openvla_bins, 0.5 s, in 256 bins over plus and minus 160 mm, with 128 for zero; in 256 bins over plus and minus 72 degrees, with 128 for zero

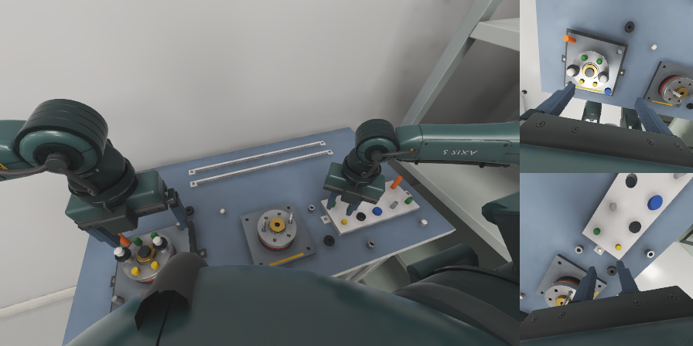R 200 85 511, 0 67 74, 93 28 -25, 37. L -198 102 368, 1 67 74, 95 -23 20, 107. Base. Camera 531, 0 -67 -74

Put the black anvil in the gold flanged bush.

186 138 155 128 128 128 85 128 128 128 128 128 128 248 128 128 128
